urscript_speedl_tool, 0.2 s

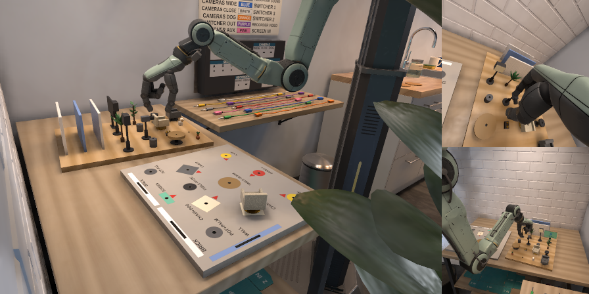R -185 267 912, -3 100 0, -100 -3 -8, 20, tips 20 29 149, 20 84 150, 8 53 90, -13 49 80. Base. Camera 397, 2 40 92, 100 -5 0

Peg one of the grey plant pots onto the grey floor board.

speedl(in_tool([0.164, 0.047, 0.083, -0.01, -0.01, 0.27]), a=5)
rq_move(207)
set_thumb([0.000, 0.000, 0.000])
set_index([0.000, 0.000, 0.000])
set_middle([0.000, 0.000, 0.000])
set_ring([0.000, 0.000, 0.000])
set_base([0.000, 0.000, 0.00])
